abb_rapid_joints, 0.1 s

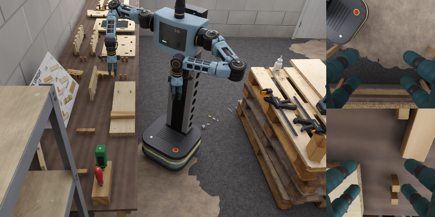R joints 76 100 -103 136 -108 69 -1, 289 -354 85, 1 1 -100, -77 -64 -1, 56, tips 19 -36 131, 19 37 131, -19 35 131, -19 -36 131. L joints 76 62 -84 136 -99 91 113, 330 180 160, -1 1 -100, 78 63 0, 54, tips 19 35 131, 19 -35 131, -19 -35 131, -19 35 131. Torso joints 731. Base. Camera 1425 795 1105, -65 -41 -65, -57 82 5
T_ROB_R: MoveAbsJ [76.2,100.3,-103.0,135.9,-108.0,69.3,-1.3], vmax, fine, tool0;
T_ROB_R: g_MoveTo 56.5;
T_ROB_R: Set_thumb [18.6,-35.9,131.3];
T_ROB_R: Set_index [18.6,36.8,131.3];
T_ROB_R: Set_middle [-18.6,35.5,130.9];
T_ROB_R: Set_ring [-18.6,-35.9,130.8];
T_ROB_L: MoveAbsJ [75.9,61.6,-84.2,136.4,-99.2,91.0,113.3], vmax, fine, tool0;
T_ROB_L: g_MoveTo 53.8;
T_ROB_L: Set_thumb [18.6,35.0,131.3];
T_ROB_L: Set_index [18.6,-35.0,130.7];
T_ROB_L: Set_middle [-18.6,-35.0,131.2];
T_ROB_L: Set_ring [-18.6,34.6,130.8];
Set_torso [731.1];
Set_base [0.0,0.0,0.0];

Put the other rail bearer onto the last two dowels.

T_ROB_R: MoveAbsJ [78.4,109.6,-105.7,133.0,-106.1,67.8,-5.7], vmax, fine, tool0;
T_ROB_R: Set_thumb [18.6,-36.3,131.2];
T_ROB_R: Set_index [18.6,37.2,131.3];
T_ROB_R: Set_middle [-18.6,35.8,130.8];
T_ROB_R: Set_ring [-18.6,-35.9,130.7];
T_ROB_L: MoveAbsJ [75.9,61.6,-84.3,136.3,-99.3,91.0,113.3], vmax, fine, tool0;
T_ROB_L: g_MoveTo 54.5;
T_ROB_L: Set_index [18.6,-35.4,130.7];
T_ROB_L: Set_middle [-18.6,-34.9,131.3];
T_ROB_L: Set_ring [-18.6,34.9,130.8];
Set_base [0.0,0.1,0.0];
